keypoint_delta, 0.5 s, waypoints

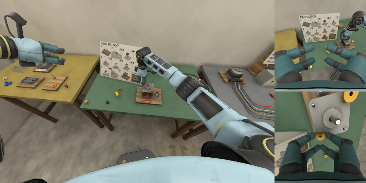R 34 502 479, -1 100 0, -31 0 -95, 19, tips 19 -17 130, 19 18 131, -19 6 127, -19 -6 127. L -302 206 349, 35 57 74, 90 0 -43, 24, tips 19 20 109, 19 -20 109, -19 -20 109, -19 20 109. Base. Camera 1443, 0 79 61, 100 0 0

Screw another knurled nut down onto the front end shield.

R519500513513499461488499540t500508498i500485495m500498500r500502500 L500500500t500500500i500500500m500500500r500500500 B500500500
